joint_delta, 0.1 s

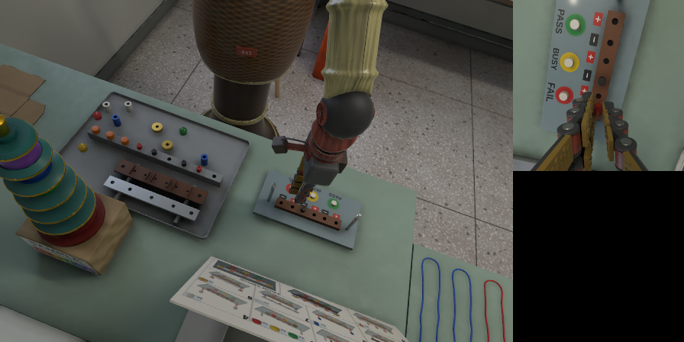R joints -14 39 29 76 0 37 -74, 653 159 98, -2 -1 -100, 100 -2 -2, 10. Torso joints 340. Base. Camera 1016 -1 743, -53 8 -84, -6 99 13

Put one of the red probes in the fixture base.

R500520509491501473499491 B500500500
